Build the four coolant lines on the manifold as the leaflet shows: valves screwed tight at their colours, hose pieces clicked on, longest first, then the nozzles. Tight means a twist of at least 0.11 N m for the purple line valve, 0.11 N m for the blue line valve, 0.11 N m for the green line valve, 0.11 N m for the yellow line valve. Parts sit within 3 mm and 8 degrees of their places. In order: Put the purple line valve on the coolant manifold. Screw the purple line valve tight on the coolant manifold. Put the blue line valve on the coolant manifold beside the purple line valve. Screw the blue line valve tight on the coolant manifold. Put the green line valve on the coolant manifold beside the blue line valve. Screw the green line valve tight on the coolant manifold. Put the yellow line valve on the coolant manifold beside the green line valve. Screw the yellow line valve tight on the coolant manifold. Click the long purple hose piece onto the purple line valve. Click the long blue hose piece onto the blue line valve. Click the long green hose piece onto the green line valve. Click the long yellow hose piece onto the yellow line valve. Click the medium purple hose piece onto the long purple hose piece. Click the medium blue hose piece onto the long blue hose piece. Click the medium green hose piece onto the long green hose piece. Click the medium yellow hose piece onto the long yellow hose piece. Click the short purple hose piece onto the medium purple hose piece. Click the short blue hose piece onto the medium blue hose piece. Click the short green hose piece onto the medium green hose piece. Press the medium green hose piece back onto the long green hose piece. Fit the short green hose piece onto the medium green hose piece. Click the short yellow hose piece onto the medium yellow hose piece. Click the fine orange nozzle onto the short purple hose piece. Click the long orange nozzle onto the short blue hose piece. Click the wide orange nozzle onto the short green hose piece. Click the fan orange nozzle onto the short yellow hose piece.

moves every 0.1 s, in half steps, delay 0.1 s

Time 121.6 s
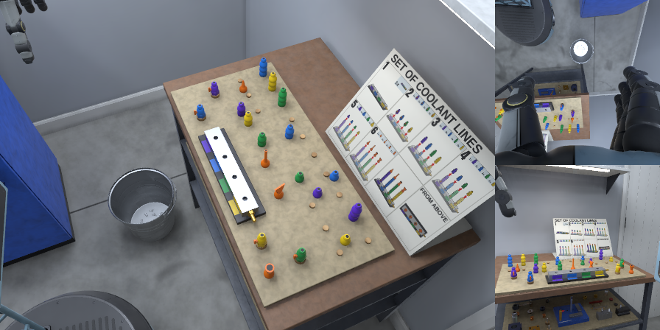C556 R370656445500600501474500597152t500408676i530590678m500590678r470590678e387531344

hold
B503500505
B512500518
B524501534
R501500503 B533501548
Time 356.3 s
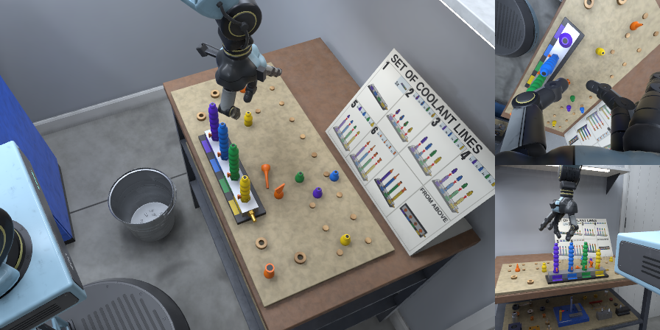C556 R495690416504600507552492585032t500471676i530624658m500526678r470624658e419539372

R514572582500502500500
R511576566500502500500
R507572548
R507564528
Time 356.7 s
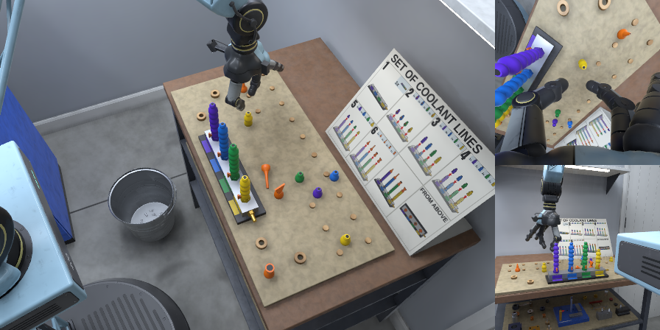C556 R498705434503600504554495584032t500471676i530625657m500526678r470625657e425554389

R505554514
R501540506501502498500
R500526503
R499512502
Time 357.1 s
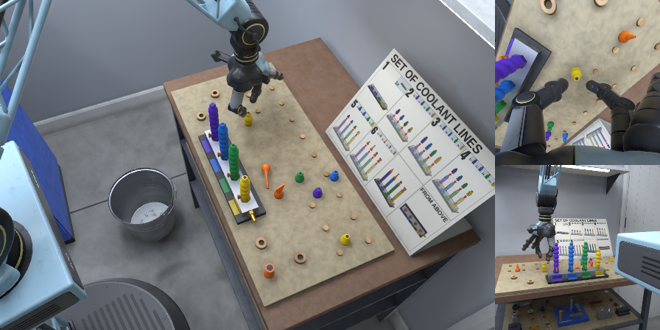C556 R499717438503600504554495584032t500471676i530625657m500526678r470625657e429562395

R501504498
Re498500503
hold
hold
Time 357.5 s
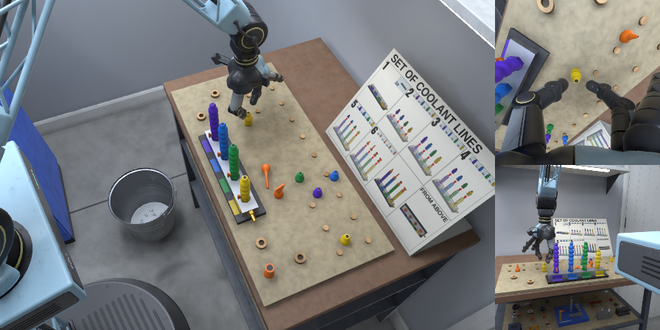C556 R499719438503600505555494584032t500471676i530625657m500526678r470625657e429563396

R500508497
R500516497
R501528498
R501534498
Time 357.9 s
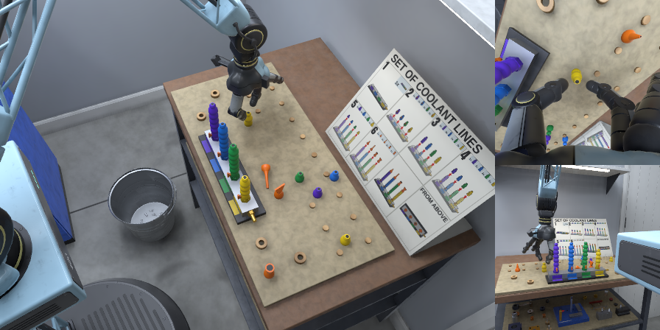C556 R499721438503600505554494584032t500471676i530625657m500526678r470625657e430564396

R501530498
R501520498
R500510500
R500502500
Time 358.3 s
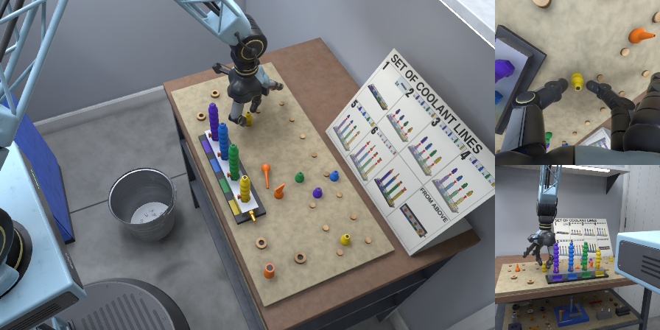C556 R499727438503600505555494584032t500471676i530625657m500526678r470625657e432568398

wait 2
Rt500502500m500499500
Rt500505500m500496500
Rt500508500m500492500
Rt500511500m500490500
